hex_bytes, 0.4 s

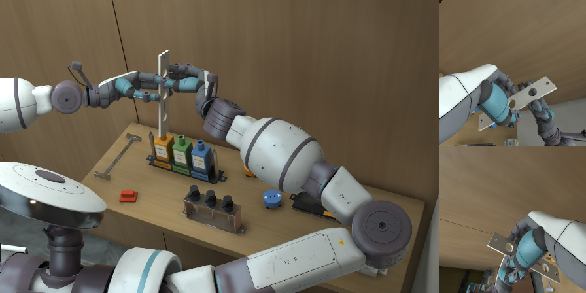R -201 901 1239, -91 -1 42, 41 28 87, 37, tips 22 28 153, 33 85 154, 9 86 154. L -226 950 1237, 91 0 -42, -41 -26 -88, 43, tips 21 -24 153, 34 -88 155, 9 -88 155. Camera 1301, -5 68 73, 100 7 0

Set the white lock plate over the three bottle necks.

800800800800800800CFC80080080080080080080080080080080080080080080075B7FF85D7FD80177A80080077A801
